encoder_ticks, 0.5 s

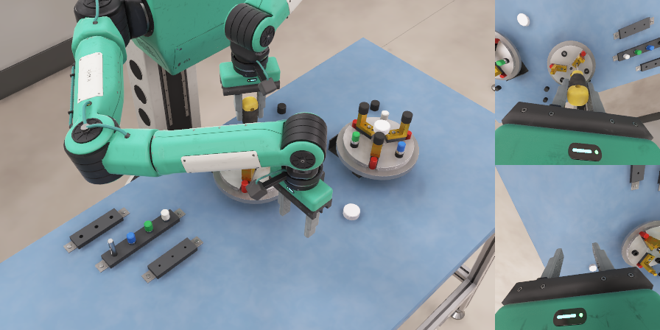R joints 91 35 -77 77 -92 103 -48, 696 -241 222, 0 0 -100, -100 0 0, 56. L joints 129 -5 -109 89 -48 73 50, 462 -154 274, -1 0 -100, -51 -86 0, 32. Torso joints 623. Base. Camera 1135 -741 1116, -50 43 -75, 66 75 0
3088,2448,1173,2925,998,3225,1500,56,3516,1995,809,3058,1497,2883,2613,32,623,0,0,2048

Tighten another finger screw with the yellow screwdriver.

3089,2448,1173,2924,999,3226,1500,56,3639,1946,680,3069,1666,2787,3260,0,623,0,0,2048
